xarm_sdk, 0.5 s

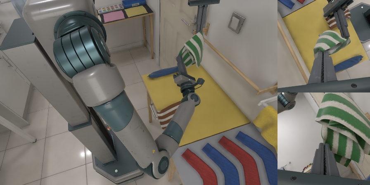R 504 18 1079, 23 95 23, 75 -2 -66, 2. L 608 39 1208, -6 -21 -98, -95 33 -1, 2. Base. Camera 132 -585 1641, 12 63 -77, 95 -30 -9
right.set_servo_cartesian([503.8, 18.5, 1079.1, -70.7, -45.9, -27.6])
right.set_gripper_position(16)
left.set_servo_cartesian([608.1, 39.0, 1208.5, -179.4, -12.4, -109.1])
left.set_gripper_position(14)
base.move(0.0, 0.0, 0.0)

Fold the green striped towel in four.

right.set_servo_cartesian([501.4, 11.6, 1098.4, -83.7, -30.8, -13.5])
right.set_gripper_position(3)
left.set_servo_cartesian([632.6, 41.5, 1190.5, -179.2, -15.4, -106.2])
left.set_gripper_position(27)
